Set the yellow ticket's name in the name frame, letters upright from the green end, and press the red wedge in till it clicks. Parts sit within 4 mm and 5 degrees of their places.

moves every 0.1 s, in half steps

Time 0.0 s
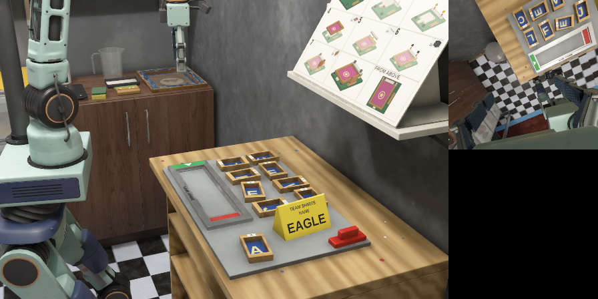C524 R470603627501600500515500401138e406519568

R500500500500500500460
R504504497
R513510495
R534530487500498500500
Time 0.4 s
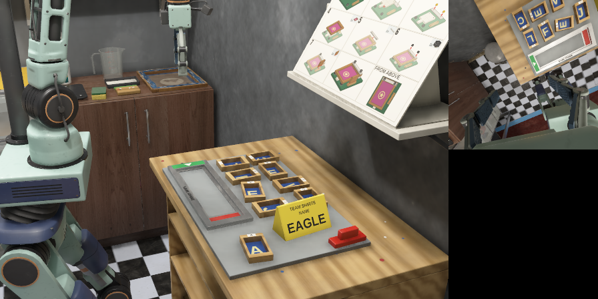C524 R472604626501600501515500401115e407519568

R562552475500494500500
R583570467500494500500
R597580463502494500500
R599584462502492498500
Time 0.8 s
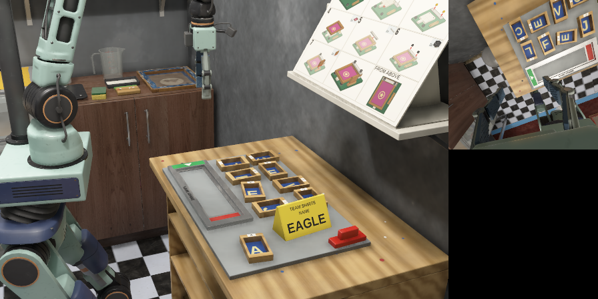C524 R490620619500600501520501402098e418522573

R602586458500492498500
R604586459500492498500
R604586459502492498500
R602584460502494498500
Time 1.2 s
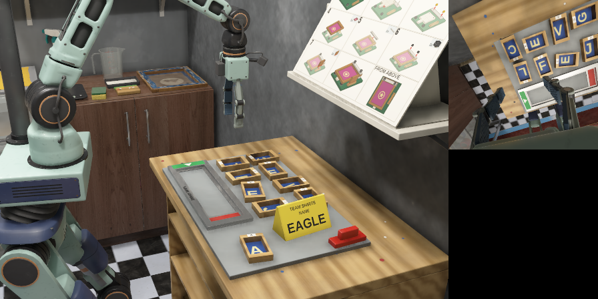C524 R512638610500600501526501403098e436530579

R600584460501494496500
R599582462501492496500
R597582465502492498500
R580572470500494498500
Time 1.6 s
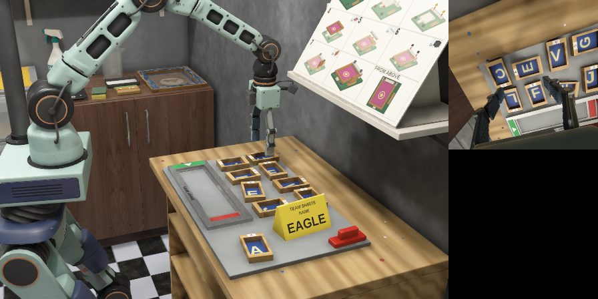C524 R531654602500600501531501405098e456545579

R555558479
R531536490501498496500
R514518497
R504508501
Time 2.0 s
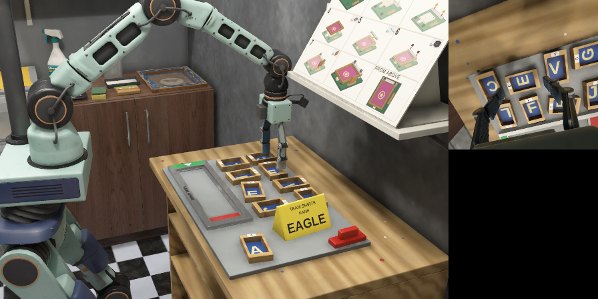C524 R539663599501600502532501405098e463552579

hold
hold
hold
R500506500
R500516502
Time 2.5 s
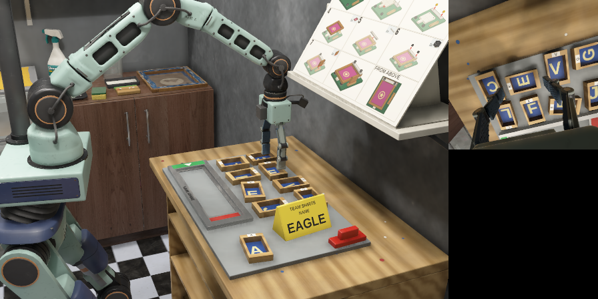C524 R539664599502600502532501405098e463553579

R500522502
R500524502498498498500
R500522500
R500520500500500500500
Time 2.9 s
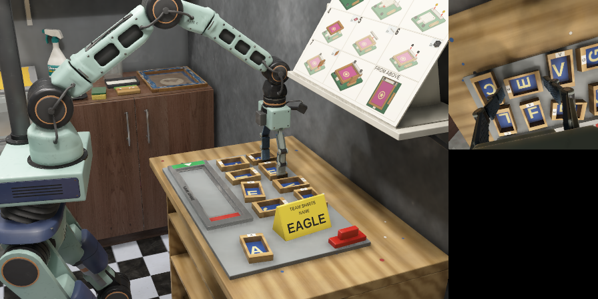C524 R539669600502600501533500406098e464555580

R502512498
R500506500
hold
hold
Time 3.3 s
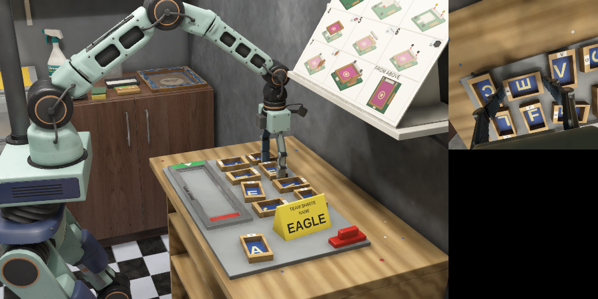C524 R539671600502600501533500406098e465556580

R500500498500500500486
R500502498
hold
hold
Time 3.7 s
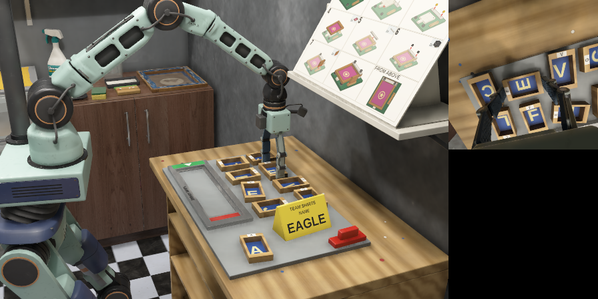C524 R539671600502600501533500406089e465556580

hold
hold
R500486500
R500470500
R500452500
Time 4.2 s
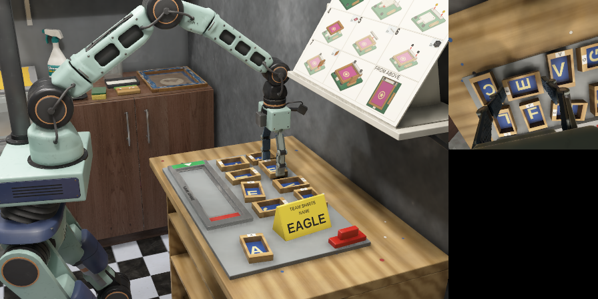C524 R539668600502600501533500406089e464554580

R494446501500506500500
R467462500500524500500
R436482498500548500500
R402492497500574500500
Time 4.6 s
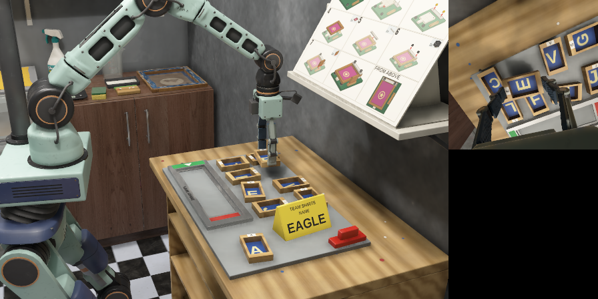C524 R532660599503600501514501401089e457546580

R375496496498594502500
R358498495498604502500
R358500495498606502500
R364502494498602502500
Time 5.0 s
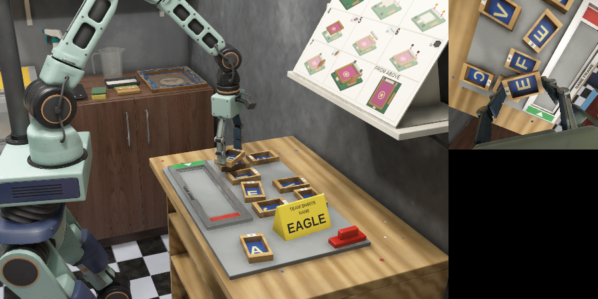C524 R503659599503600500444502417089e437532584

R371504495499596504500
R402512497501572504500
R435522499500550502500
R469522500498526502500
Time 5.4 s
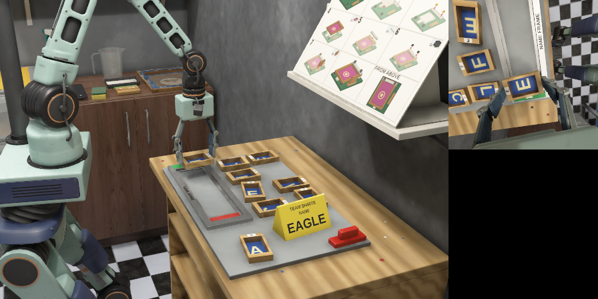C524 R481662598502600500408501460089e424527584

R488516500498510502500
R498508500
hold
hold
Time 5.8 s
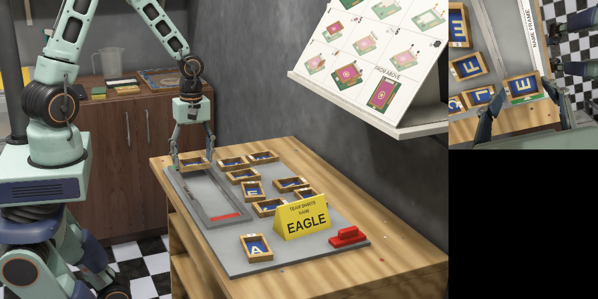C524 R480664598500600499407500465089e425527585

R500506502
R499512504
R498514502500502500500
R498516502
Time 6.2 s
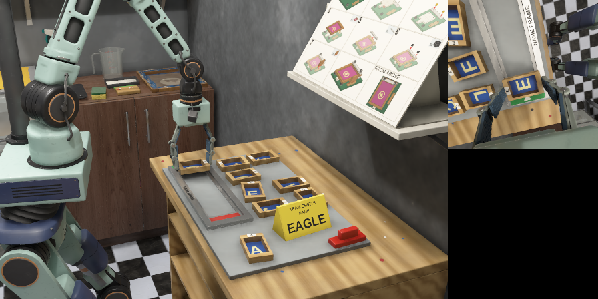C524 R480667599500600499406500465089e426528586

R500516502
R500514500
R498510500
R498508502
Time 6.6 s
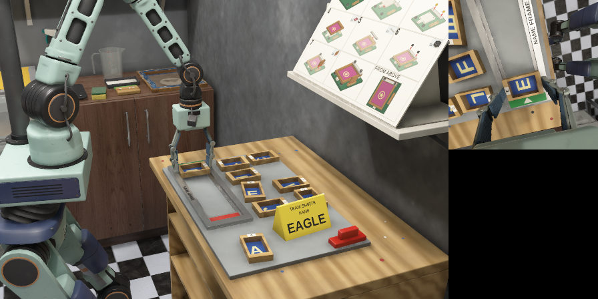C524 R480670599501600499406500465089e428529588

R498506502
R500506500
R500502500502500500500
R500502500
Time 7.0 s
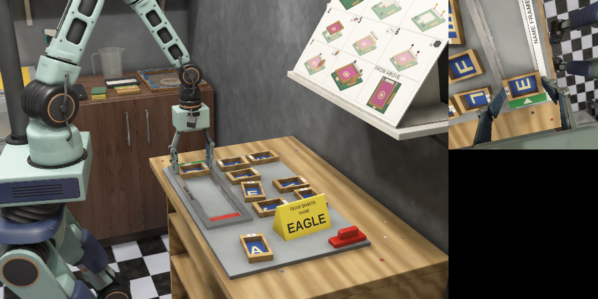C524 R480670599501600500406501465089e428530588

hold
hold
R500502500500500500511
hold
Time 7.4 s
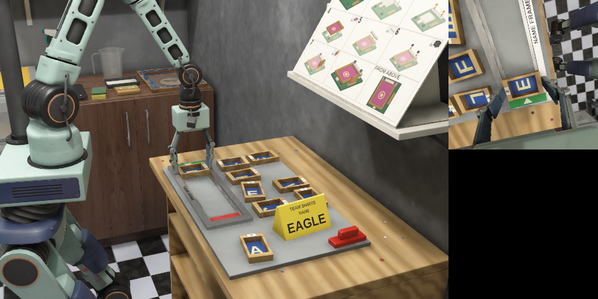C524 R480670599501600499406501465095e428530588

hold
hold
hold
hold
R500488500
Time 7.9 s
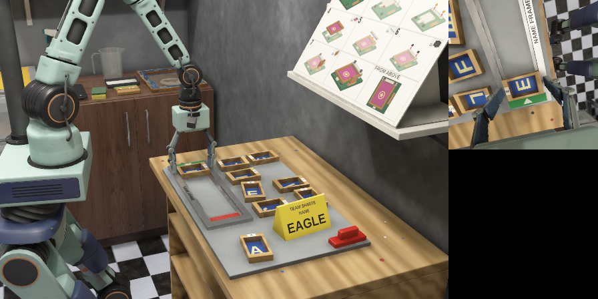C524 R480670599501600499406501465100e429530588

R500474500
R500464498
R503460495500498500500
R511470475498488502500
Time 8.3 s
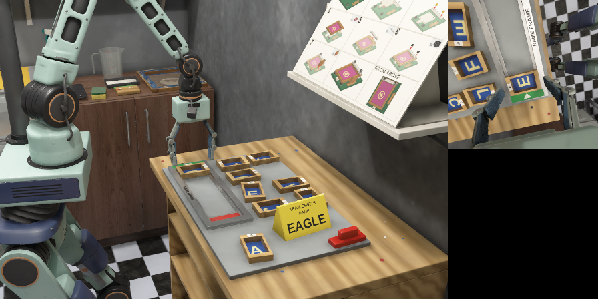C524 R480662598501600500407501463100e424527585

R521486451500478502500
R535498420500468500500
R543500398500458500500
R547500387500452500500
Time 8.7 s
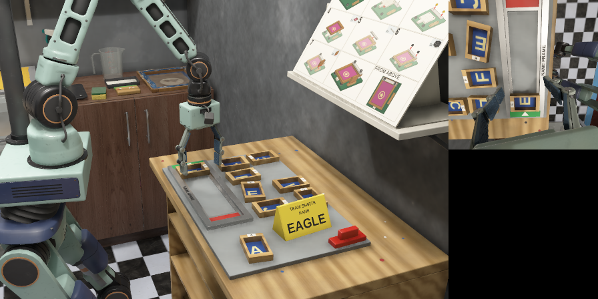C524 R488662580501600500420501440100e428526577

R547500387500452500500
R549500384500452500500
R549500384500452500500
R549500386500452500500
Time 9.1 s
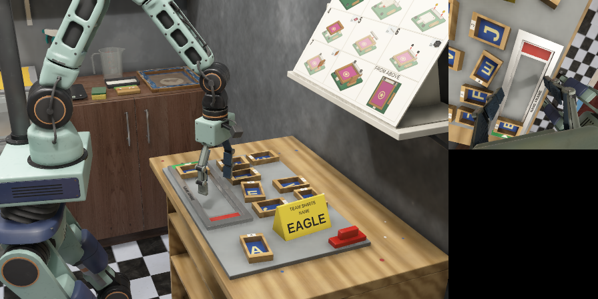C524 R498661554500600501446501416100e437528567

R547500389500452500500
R549502386500450498500
R549502386500452498500e541526451
R549500386500452498500
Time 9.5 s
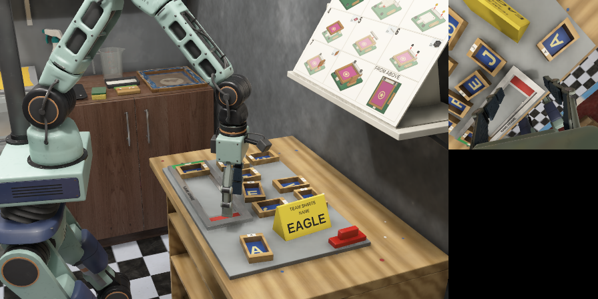C524 R509662529500600501480501402100e446533555

R549500386498452498500
R547502389498454498500
R542504400500458498500
R534508422500466498500
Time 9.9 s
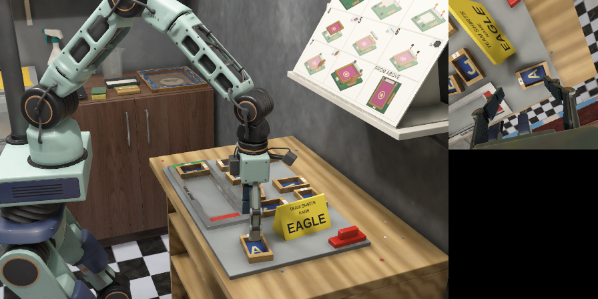C524 R518662506500600501513501401100e454541541

R523512449500478498500
R511512475500488500500
R505508493
R502504500498500498500
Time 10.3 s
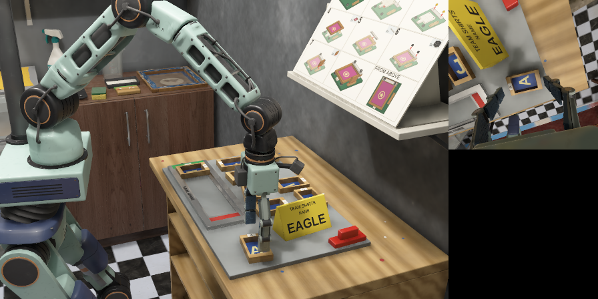C524 R521664501500600501521501402100e457546536

hold
hold
hold
R498508498
R498514498
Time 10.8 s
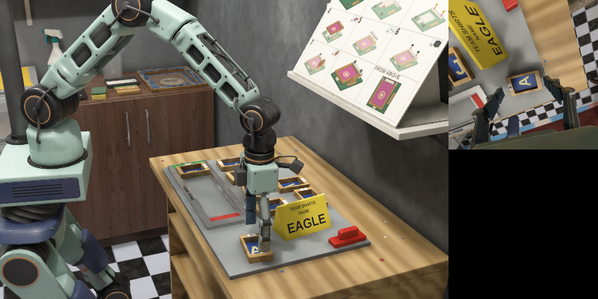C524 R521664501501600501521500402100e457546536

R500520498498500500500
R500520498
R500520498
R498518498
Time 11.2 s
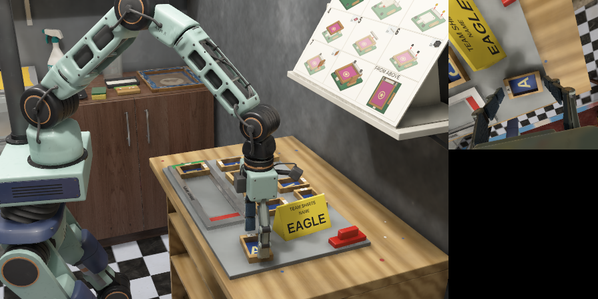C524 R521669501500600500521500402100e459547536

R500512500
R500504502500500498500
hold
R500500500
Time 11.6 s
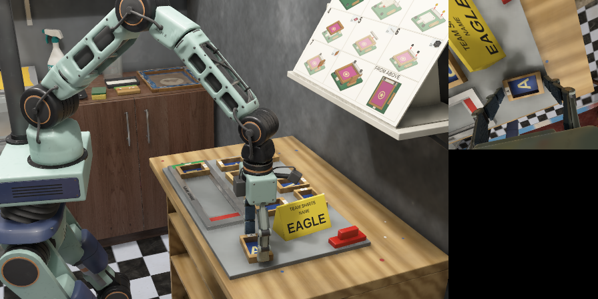C524 R520671501501600500521499402100e459548536

hold
R500500500500500500484
R500500500
R500502500
